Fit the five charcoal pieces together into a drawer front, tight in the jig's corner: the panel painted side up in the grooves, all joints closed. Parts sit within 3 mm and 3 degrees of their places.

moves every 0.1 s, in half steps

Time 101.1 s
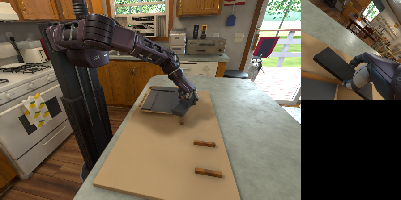C529 R535578386500600500583500444039t512514605i520565605m506565605r492536547l482535543e461507368

R426508486499574502500e503476508
R426506486499574502500e508472515
R428506487499576502500e509474518
R427506484501576503500e509470521
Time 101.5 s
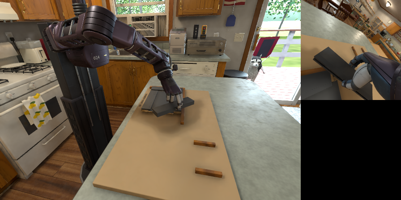C529 R519580382501600500540500408039t512514605i520565605m506565605r492536547l482535543e461503370

R427506484501574503500e511464526
R432504487501568503500t504533490e510462528
R442504490499560502500e506476519
R456502493499546502500e503490508
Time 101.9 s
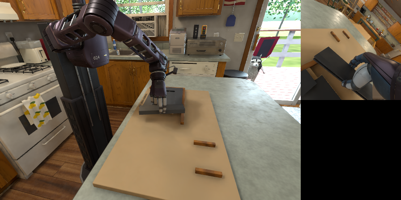C529 R506581379501600500495500400039t513514605i520565605m506565605r492536547l482535543e462496374

R468502497499532502500e502494505
R480500499501520503500e502494505
hold
hold
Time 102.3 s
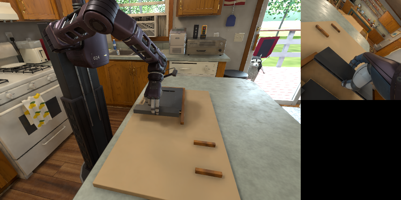C529 R502582378500600500478500402039t513513605i520565605m506565605r492536547l482535543e463495375

hold
R501516503
R501530503500502500500
R501538503
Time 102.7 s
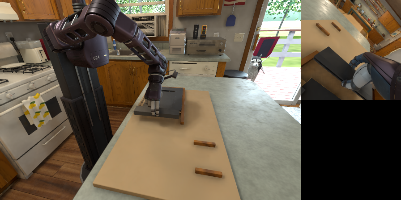C529 R502585378499600501478501402039t513513605i520565605m506565605r492536547l482535543e463497375

R502534501498502499500
R501532503
R501528503
R508516502
